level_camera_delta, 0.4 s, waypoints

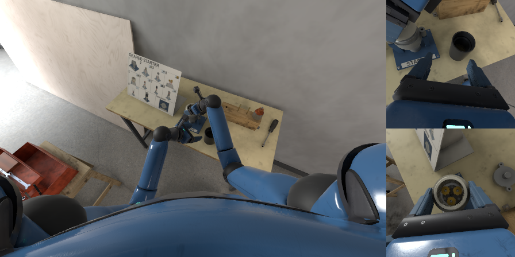R -8 652 527, -43 77 47, 73 -1 68, 79. L 7 658 368, 60 67 43, 58 0 -81, 80. Base. Camera 790, 0 86 51, 100 0 0

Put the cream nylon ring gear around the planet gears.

R500509500500500500490 L500500500 B500500500
